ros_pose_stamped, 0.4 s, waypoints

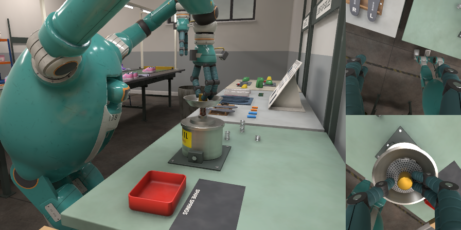R 446 -72 201, -1 0 -100, 55 -84 0, 30, tips 0 -24 145, 12 23 146, -12 23 147. L 354 361 322, 0 0 -100, 0 -100 0, 126, tips 0 75 145, 12 -74 147, -12 -74 147. Base. Camera 441 -880 333, -10 97 -24, 99 11 -1
right_pose: {position: {x: 0.4462, y: -0.0723, z: 0.2010}, orientation: {x: 0.959, y: 0.284, z: -0.005, w: 0.000}}
right_gripper: {position: 0.0299}
right_thumb: {thumb_x: 0.0000, thumb_y: -0.0242, thumb_z: 0.1453}
right_index: {index_x: 0.0115, index_y: 0.0228, index_z: 0.1462}
right_middle: {middle_x: -0.0115, middle_y: 0.0228, middle_z: 0.1470}
left_pose: {position: {x: 0.3535, y: 0.3612, z: 0.3218}, orientation: {x: 1.000, y: 0.000, z: 0.000, w: 0.001}}
left_gripper: {position: 0.1261}
left_thumb: {thumb_x: 0.0000, thumb_y: 0.0751, thumb_z: 0.1454}
left_index: {index_x: 0.0115, index_y: -0.0741, index_z: 0.1465}
left_middle: {middle_x: -0.0115, middle_y: -0.0741, middle_z: 0.1465}
base: {forward: 0.0000, left: 0.0000, turn_left: 0.000}

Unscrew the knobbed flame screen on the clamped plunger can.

right_pose: {position: {x: 0.4465, y: -0.0723, z: 0.2013}, orientation: {x: 0.958, y: 0.286, z: -0.005, w: 0.000}}
right_gripper: {position: 0.0051}
right_thumb: {thumb_x: 0.0000, thumb_y: -0.0148, thumb_z: 0.1453}
right_index: {index_x: 0.0115, index_y: 0.0128, index_z: 0.1462}
right_middle: {middle_x: -0.0115, middle_y: 0.0168, middle_z: 0.1460}
left_pose: {position: {x: 0.3535, y: 0.3612, z: 0.3220}, orientation: {x: 1.000, y: 0.000, z: 0.000, w: 0.001}}
base: {forward: 0.0001, left: 0.0002, turn_left: 0.000}
